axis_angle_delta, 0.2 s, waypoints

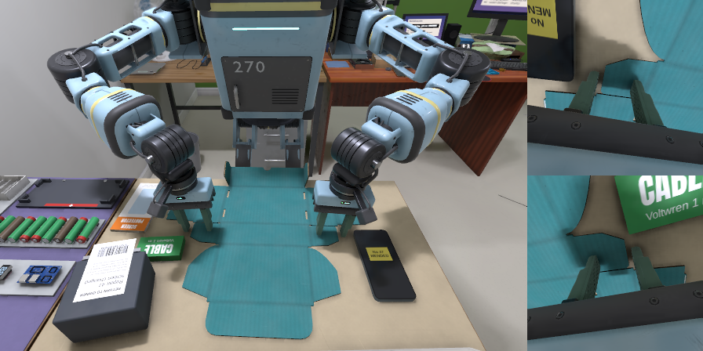R 532 -149 818, 0 10 -100, -1 -100 -10, 44. L 536 157 817, 0 -8 -100, -1 -100 8, 44. Base. Camera 949 25 1293, -79 -4 -62, -4 100 -1

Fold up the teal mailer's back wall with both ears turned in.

right position: -0.1 0.0 -0.4; rotation: 0.03 -1.00 0.02 0.1
left position: -0.1 0.0 -0.4; rotation: -0.22 -0.97 0.04 0.2
base: 0.0 0.0 0.0
